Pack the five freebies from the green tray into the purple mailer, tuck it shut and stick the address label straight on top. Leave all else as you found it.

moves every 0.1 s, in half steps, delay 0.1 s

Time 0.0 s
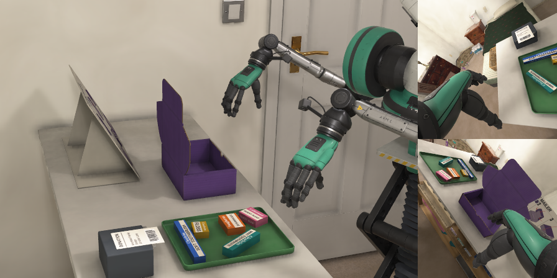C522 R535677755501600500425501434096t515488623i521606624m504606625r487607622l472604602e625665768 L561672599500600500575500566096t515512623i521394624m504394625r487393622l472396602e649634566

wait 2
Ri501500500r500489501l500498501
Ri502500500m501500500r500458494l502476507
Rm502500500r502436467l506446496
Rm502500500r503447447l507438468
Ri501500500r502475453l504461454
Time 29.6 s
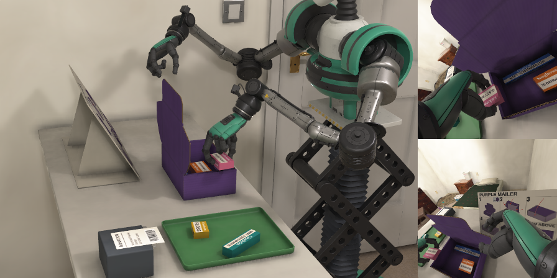C522 R470649764527564428405505468035t515522624i523573625m506572625r490540566l479539560e540666844 L513694702500600500593500538042t515483624i524426625m507426625r490457556l478458551e597666655

R480464419486502487500 L457506595501514502500m499505499e433516556
R493486426488502491500 L470514570500510500500
R506504441 L484518537t501489498
R511512466 L496516514
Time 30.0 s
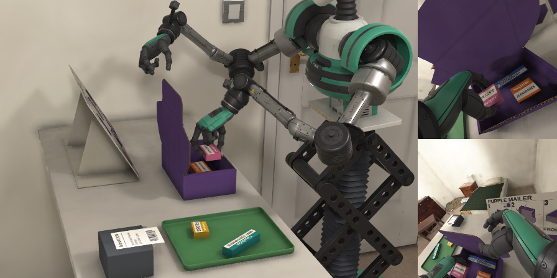C522 R467646749531556423405509469036t515522624i523573625m506572625r490540566l479539560e534665833 L506696716500600500595500531042t515483624i524426625m506426625r490457556l478458551e588669664

R507504487
R502500499500500500500
Lt501487498
R498500501 Lm500506498
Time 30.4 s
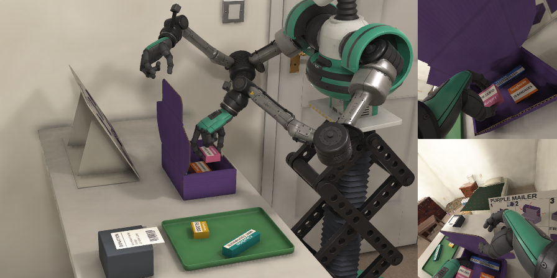C522 R468646748530556423405509469036t515522624i523573625m506572625r490540566l479539560e534666833 L506697717500600500595500531042t515483624i524426625m506426625r490457556l478458551e588669664

hold
R503502496t500505500i500496500m500495500 L502514499
R506506490 L502544499
R509514479i500496500m500495500 L502572499
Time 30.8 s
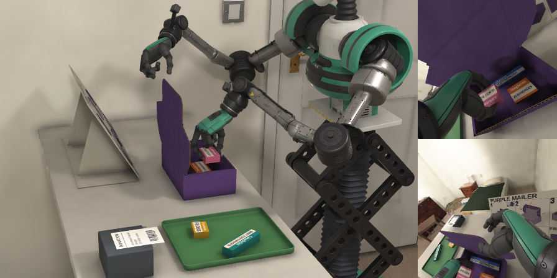C522 R468647747530556423405509469029t515525624i523570625m506568625r490540566l479539560e535666833 L506701717500600500595500531042t515483624i524426625m506426625r490457556l478458551e589670665

R512522468t500504500i500496500m500495500 L500588500
R515524466t500503500i500496500m500495500 L500580500
R514520472t500503500i500496500m500495500 L503562501
R508512482t500504500i500495500m500495500 L503544501
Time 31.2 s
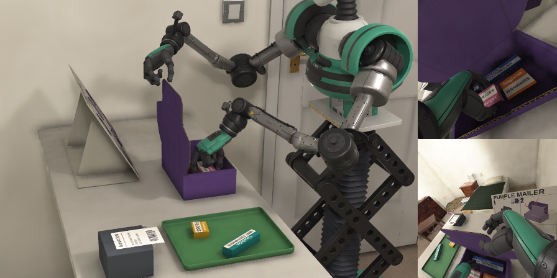C522 R471651741530556423405509469020t515529624i523565625m506563625r490540566l479539560e536668830 L507716717500600500595500531042t515483624i524426625m506426625r490457556l478458551e593674666

R506506490i500496500m500495500 L500534500e504502500
R503504496t500504500i500495500m500495500 L500524500
Rt500504500i500495500m500495500 Lt502485498i499506499m500505499
R497502499t500504500i500495500m500495500 L502514499
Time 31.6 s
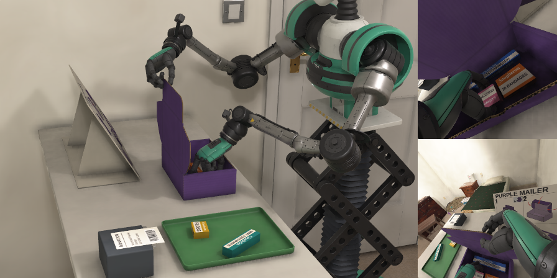C522 R472652739530556423405508469010t516533624i523560625m506557626r490540566l479539560e536669830 L506720717499600500595501531041t515483624i524427625m506427624r490457556l478458551e593675666

Rt499504500i500495500m500494500 Lt503484498
Rt499504500i500495500 Lt503485498
Rt500504500i500495500
R500500500497500504500t500501500i500497500m500498499
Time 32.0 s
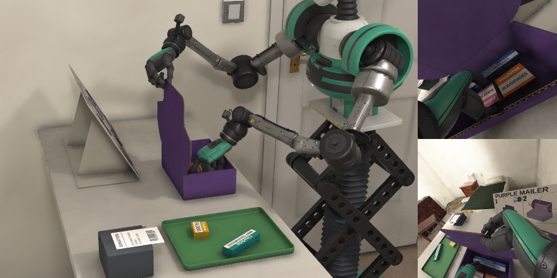C522 R472652739530556423405509469002t515536625i524554626m506553626r490540566l479539560e536669830 L506720717499600500595501531041t515483624i524427625m506427624r490457556l478458551e594675666

R503500501493500516500t501510496i499496498m500494496r500500499l500500499
R508502502490500526500t502520492i498493496m499489494r500500497l500500497
R511502503487500535500t503527487i497489494m499486492l501500497
R510502506487500537500t503525488r500500497
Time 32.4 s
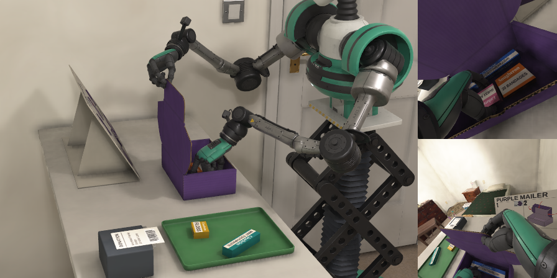C522 R473652740521556420405491469000t515539623i523552625m505551625r490540564l479539557e541673832 L506720717499600500595500531041t515483624i524427625m506427624r490457556l478458551e594675666

R510504506487500537500i498488495r500500497l501501497
R510508506485502538500t503524489i498487494
R512510505485502538500r500500497
R512512505485500538500t501523489r500500497l500500498
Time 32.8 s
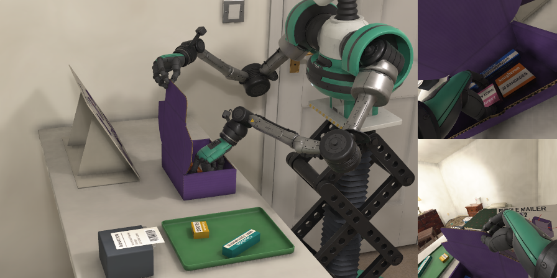C522 R475653740506552415412463471000t517540623i524554625m503549624r490540561l479540555e549679836 L506720717499600500595500531041t515483624i524427625m506427624r490457556l478458551e593675666

R512514505487500537500
R512518505487500537500t499523490i496484493m502490494r500501497l500501498
R511522503487500537500
R508528502487500537500t496522490i494482492l500501498
